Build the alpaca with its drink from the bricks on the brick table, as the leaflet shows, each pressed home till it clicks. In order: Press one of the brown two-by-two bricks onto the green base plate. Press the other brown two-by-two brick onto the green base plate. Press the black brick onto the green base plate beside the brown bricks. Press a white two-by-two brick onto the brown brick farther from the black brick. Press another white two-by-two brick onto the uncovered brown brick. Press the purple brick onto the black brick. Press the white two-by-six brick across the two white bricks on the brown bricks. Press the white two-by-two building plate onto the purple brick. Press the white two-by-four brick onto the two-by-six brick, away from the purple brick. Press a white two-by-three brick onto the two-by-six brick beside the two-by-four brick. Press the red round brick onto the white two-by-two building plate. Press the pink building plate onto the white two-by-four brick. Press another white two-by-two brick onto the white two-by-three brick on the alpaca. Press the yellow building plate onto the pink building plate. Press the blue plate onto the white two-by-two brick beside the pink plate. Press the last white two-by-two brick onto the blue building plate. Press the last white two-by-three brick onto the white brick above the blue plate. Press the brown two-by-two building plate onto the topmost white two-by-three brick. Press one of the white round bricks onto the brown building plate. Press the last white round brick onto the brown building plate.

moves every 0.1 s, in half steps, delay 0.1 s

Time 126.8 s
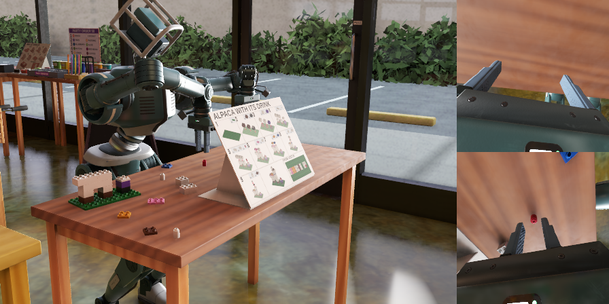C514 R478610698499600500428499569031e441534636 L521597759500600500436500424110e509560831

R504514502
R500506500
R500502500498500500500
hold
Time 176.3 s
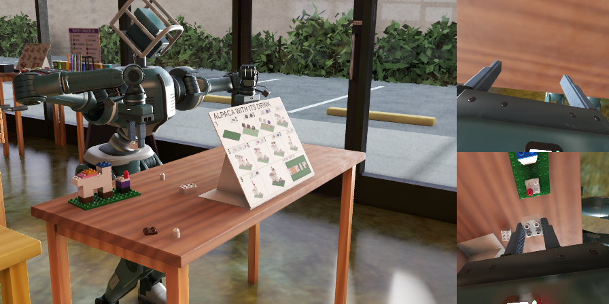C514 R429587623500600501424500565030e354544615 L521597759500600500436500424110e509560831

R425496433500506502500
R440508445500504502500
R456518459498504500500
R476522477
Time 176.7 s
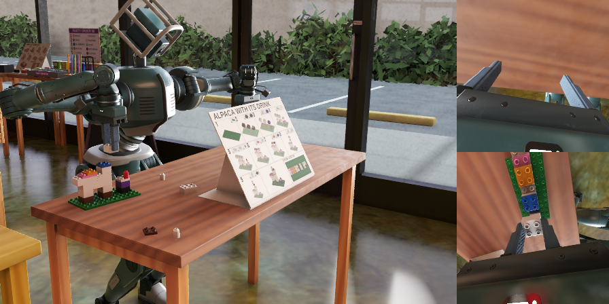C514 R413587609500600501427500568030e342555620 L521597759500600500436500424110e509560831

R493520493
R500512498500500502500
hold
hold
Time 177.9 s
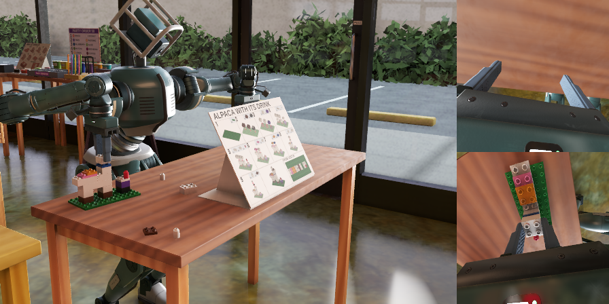C514 R409594606500600501429499570030e339558622 L521597759500600500436500424110e509560831

R500508500
R500514500
R500518500
R500518500
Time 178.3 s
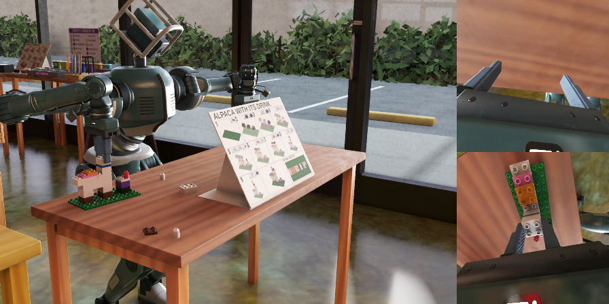C514 R409595606500600500428500570030e339558622 L521597759500600500436500424110e509560831

R500522500
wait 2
R500512500
R500502500502500500510
R500500500
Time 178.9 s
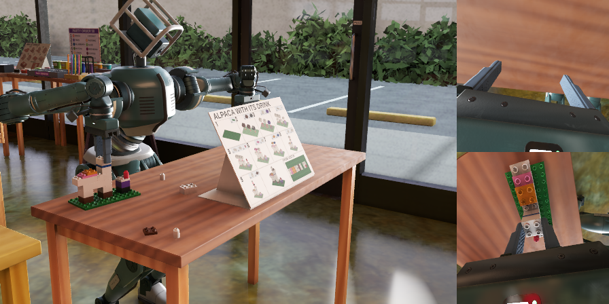C514 R409595606500600500428500570030e339559622 L521597759500600500436500424110e509560831

hold
hold
hold
hold
hold
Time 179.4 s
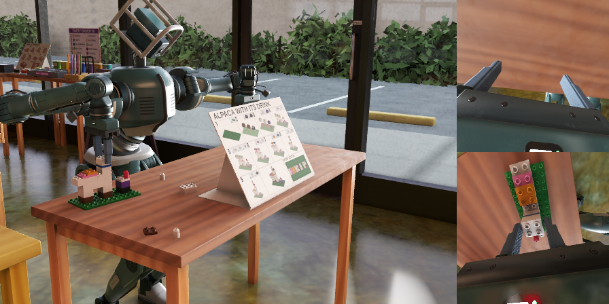C514 R409595606500600501428499570040e339558622 L521597759500600500436500424110e509560831

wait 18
Re498498502
hold
hold
Re498502500
Re500502500
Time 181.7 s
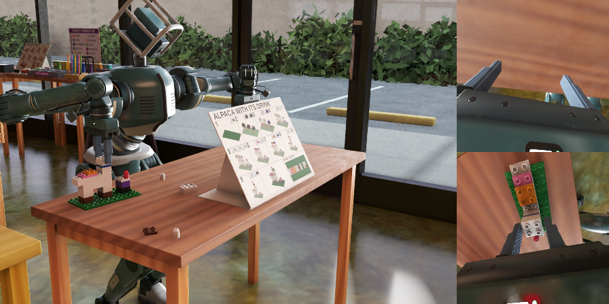C514 R409595606500600501428499570040e339558622 L521597759500600500436500424110e509560831

Re500500500
Re498500502
Re498500502
Re498502502
Re498502502
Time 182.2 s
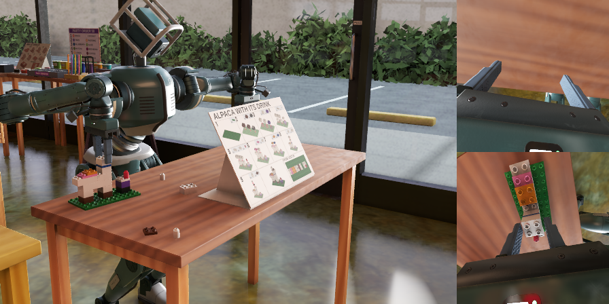C514 R409595606500600501428499570040e339558622 L521597759500600500436500424110e509560831

R498500500e488422519
Re487388527
R498496500e495480506
R498484500e500496500 Le500498500
R498472500
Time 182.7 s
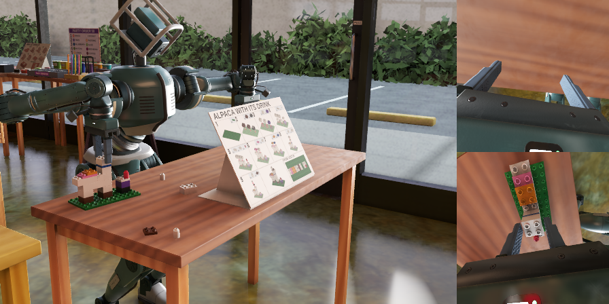C514 R409594606500600501428499570040e339557622 L521597759500600500436500424110e509559831

R500444498
R502414500
R500402500
R500394500500500498500
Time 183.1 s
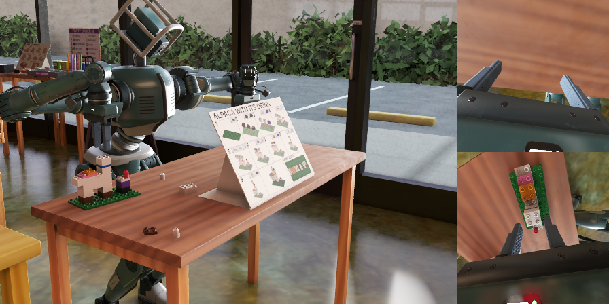C514 R409582605500600500428499570040e341555620 L521597759500600500436500424110e509560831

R500392500
R496374500e483268599
R492358499e487260615
R492356499
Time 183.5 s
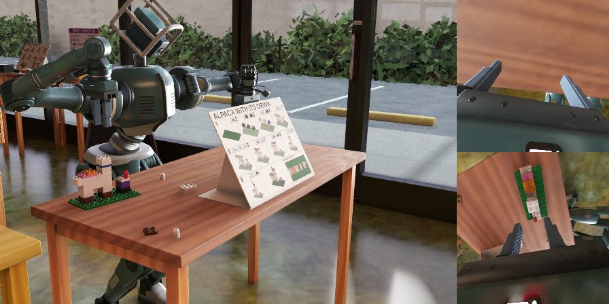C514 R410566605500600501428499569040e345546619 L521597759500600500436500424110e509560831

R496364500e499270623 Le502502498
R498420504e495342604 L500502502500500500500e504512496
R498476498e494392588 Le504516496
Re495394586
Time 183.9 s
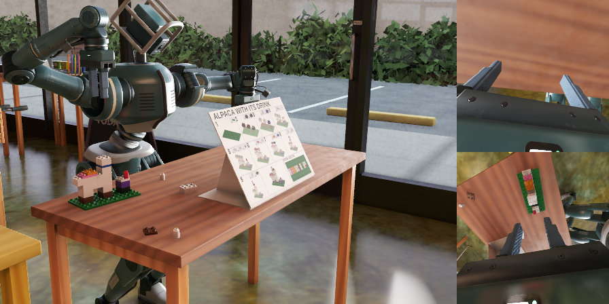C514 R409547606500600501428500570040e345528624 L521597759500600500436500424110e509559831

Re495392586
Re495392586
Re495392586
Re495390586
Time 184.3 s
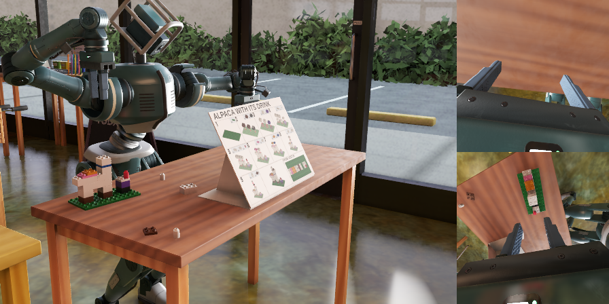C514 R409548605500600501428500570040e345529624 L521597759500600500436500424110e509560831

Re495390586
hold
hold
Re485400579 Le502512498
Re485412579 L500502500
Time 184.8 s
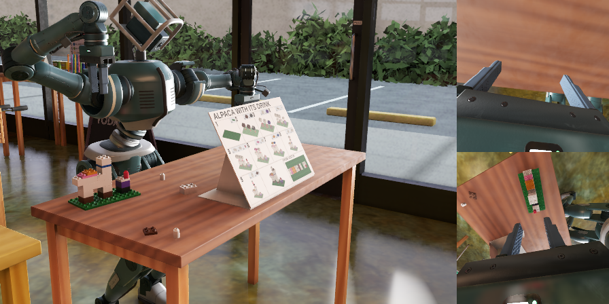C514 R409544606500600500428500570040e345525624 L521597759500600500436500424110e509557831

Re487410579
Re487408579
Re487408579
Re487408579
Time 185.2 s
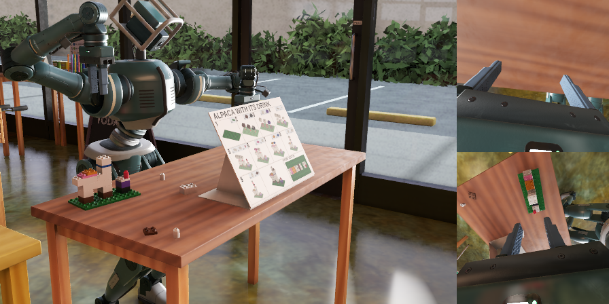C514 R409544605500600501428500570040e345525624 L521597759500600500436500424110e509560831

Re487408579
Re487408579
Re487408579
Re487408579
Re487408579
Re487408579
Re487408579
Re487408579
Re487408579
Re487408579
Re487408579
Re487408579
Re487408579
Re487408579
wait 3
B500498500
B500494501
B501489502
B501484503
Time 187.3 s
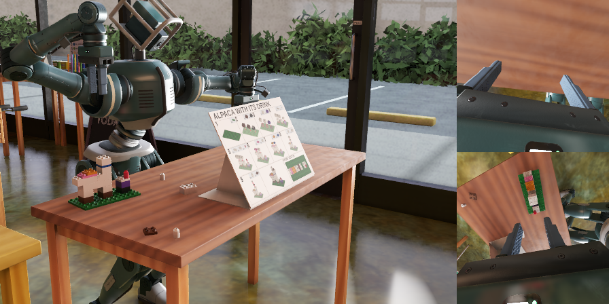C514 R408544604500600501428500570040e345525623 L520597758500600500436500423110e508560830

B501481504
B501478504
B501474504
B501471505
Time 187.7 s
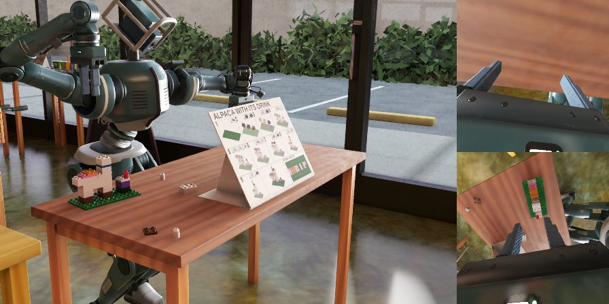C514 R404544597500600501427500569040e341525616 L514597752500600500437500423110e502560825

B501469506
B502467506
B502465506
B502464507
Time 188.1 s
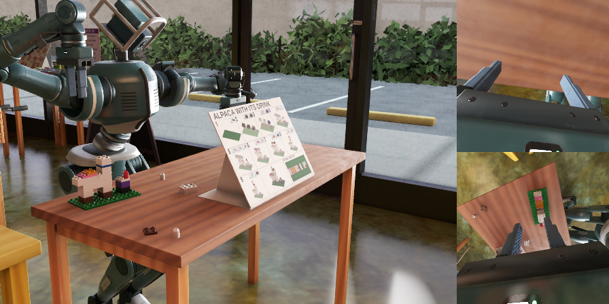C514 R398544585500600501426500567040e335525604 L505597743500600500438500422110e492560815

B502463507
B502463507
B502463507
B501464506
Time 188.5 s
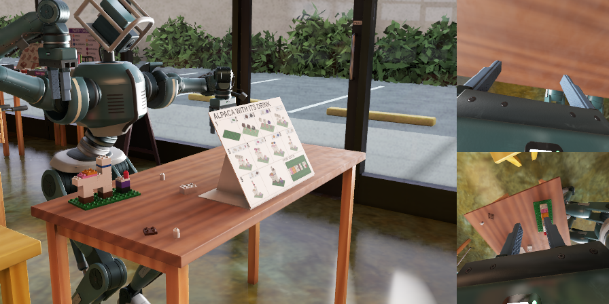C514 R391544572500600501425500566040e328525589 L495597731500600500440500420110e481560804

B501465506
B502467506
B502469506
B501472505
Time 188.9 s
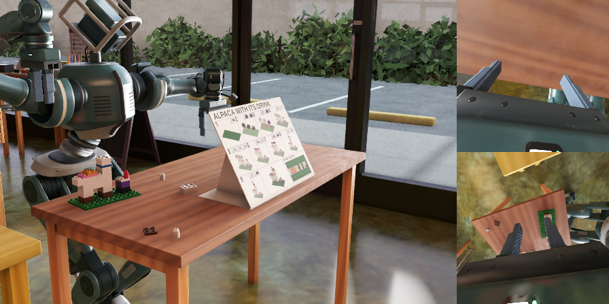C514 R385544559500600501423500564040e321525575 L486597721500600500441500419110e470560793

B501474505
B501477504
B501481503
B501486503
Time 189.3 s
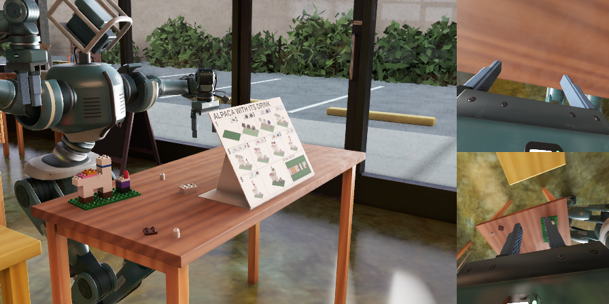C514 R381545550500600501423500563040e316525564 L479597713500600500442500418110e462560784

B501489502
B500493501
hold
hold
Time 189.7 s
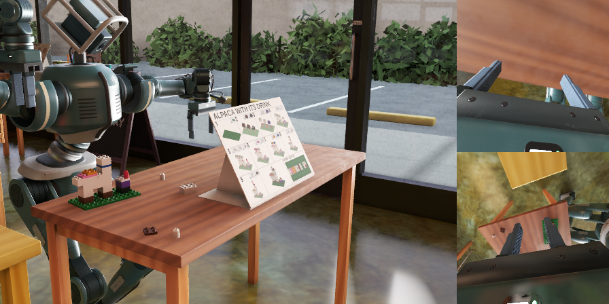C514 R379545547500600501422500563040e314525560 L477597710500600500443500418110e459560781

hold
hold
hold
R500504500 L500504500
R500516500e500516500 L500518500e500516500
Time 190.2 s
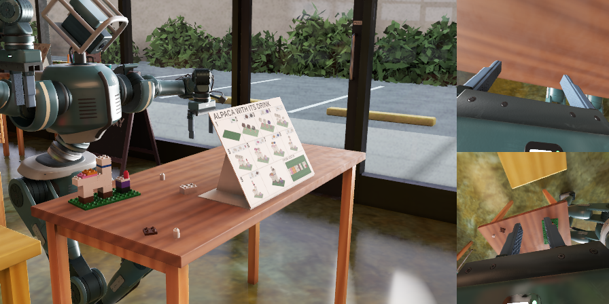C514 R379544547500600501422500563040e314525560 L477597710500600500443500418110e459560781

R500530500e500530500 L500530500e500532500
R500532500e500534500 L500530500e500534500
R500520500e500522500 L500520500e500522500
hold
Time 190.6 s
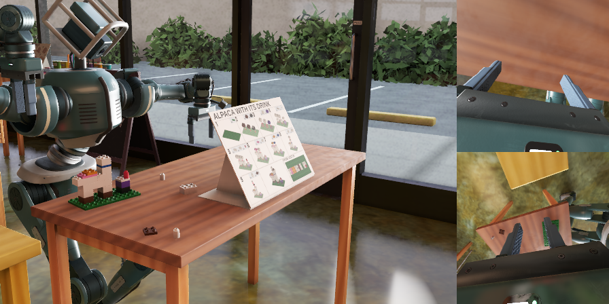C514 R379550547500600501422500563040e314530559 L477602710500600500443500418110e458566781

hold
hold
hold
R508504505498500496500
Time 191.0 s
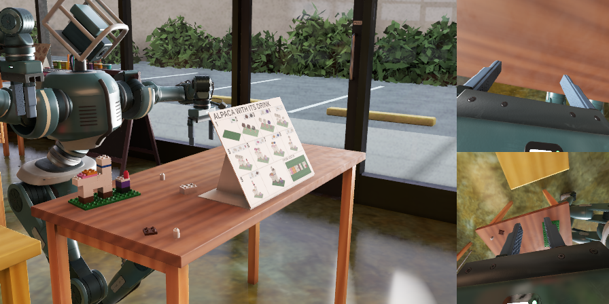C514 R379551547500600501422500563040e314531559 L477603710500600500443500418110e458567781

R515506510499502494500
R520508516499502494500e507508495
R528510523500502496500e515506492
R552512542500504500500e531488489
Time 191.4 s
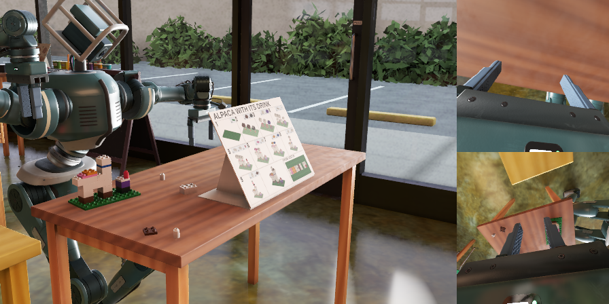C514 R383552550504600500423503564040e315532559 L477603710500600500443500418110e458567781

R574512560500506502507e552472488
R583514567502506502500e564468487
R583514567502506502500e569462493
R581514565502506502500e568454503
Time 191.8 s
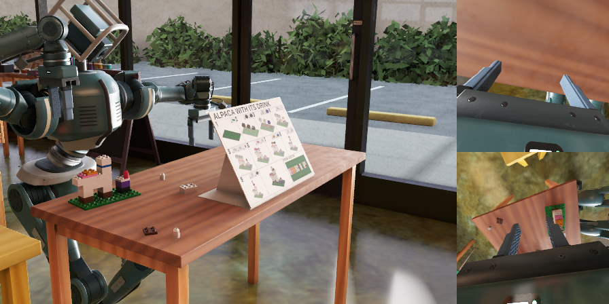C514 R399555563502600500426502567047e325528557 L477603710500600500443500418110e459567781

R579514567500506500500e571452512
R577516565500506500500e573454514
R576520563502506502500e577460516
R578524561502508500500e580466521
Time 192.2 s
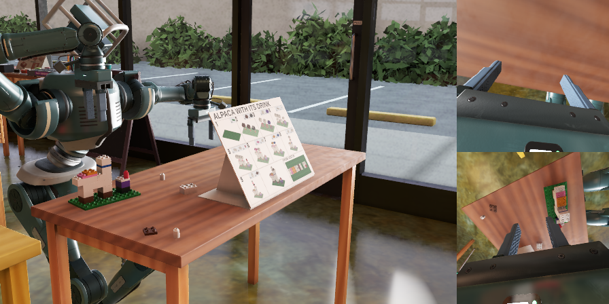C514 R415559577501600500429500570047e341517558 L477603710500600500443500418110e459567781

R578528561500508500500e580472523
R576532561500508500500e584478525
R574536560500508498500e582484527
R574540558500506498500e581490529
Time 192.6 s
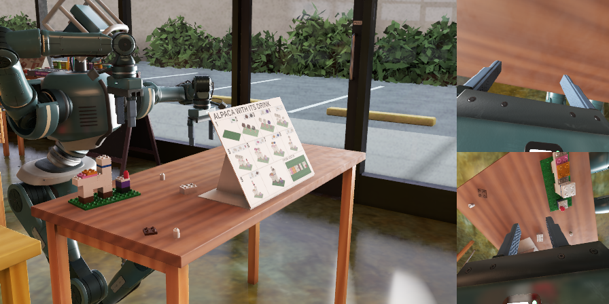C514 R432566591499600500433499574047e360511564 L477603710500600500443500418110e459567781

R572546558500506498500
R572554556498508500500
R571560554498506500500
R569566552500506498500
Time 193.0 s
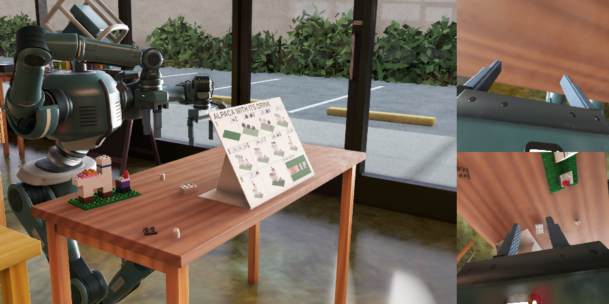C514 R448576605499600500437500578047e379510571 L477603710500600500443500418110e459567781

R567572552500506498500e576524541
R561576547500506498500
R556582544500506498500
R547586533
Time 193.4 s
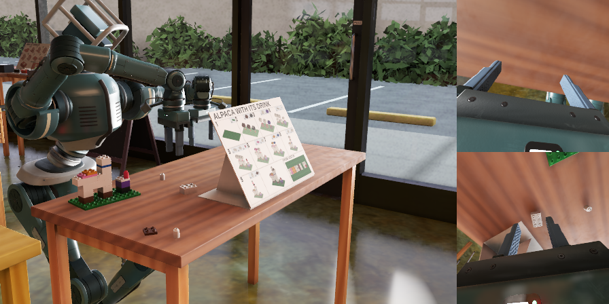C514 R461593616499600501440499580047e396516580 L477603710500600500443500418110e459567781

R537586526498504498500
R523570515
R510552505500502500500
R504532500
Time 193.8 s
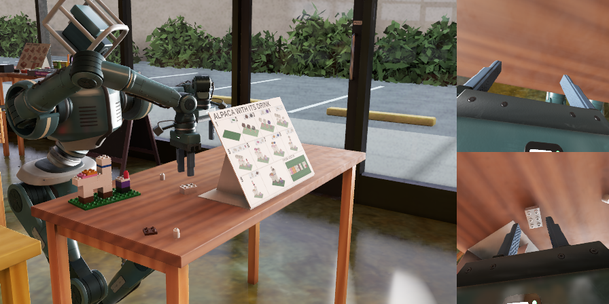C514 R468610622500600500442500582047e408526585 L477603710500600500443500418110e459567781

R502518498
R500508498
hold
R500500500
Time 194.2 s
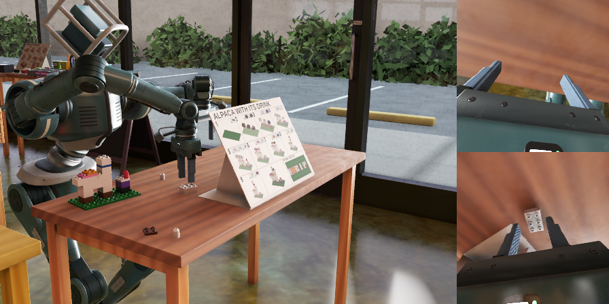C514 R468614622500600500443499582047e409529586 L477603710500600500443500418110e459567781

hold
R500500500
R498508500
R498518502498500500500
R498526502e507504507
R498530502e507506507
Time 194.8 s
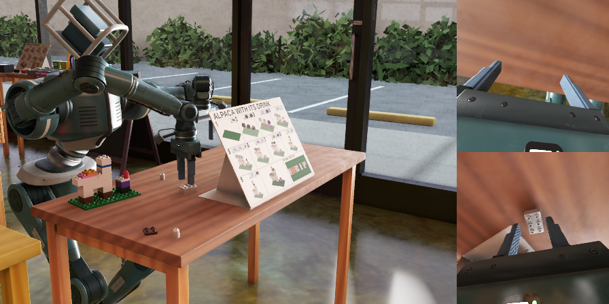C514 R468615622500600500443500582047e410529586 L477603710500600500443500418110e459567781

R498526500
R500520500
R500512500
R500508500
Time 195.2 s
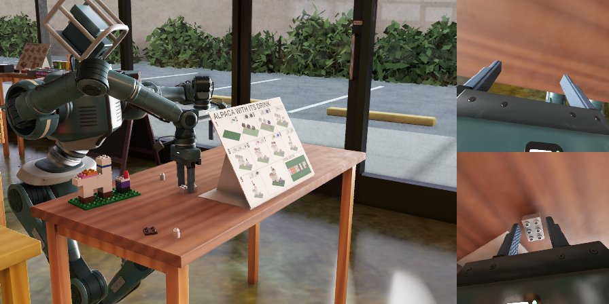C514 R468621622500600500443500582047e411531587 L477603710500600500443500418110e459567781

hold
hold
R500500500500500498460
R500500500500500498460
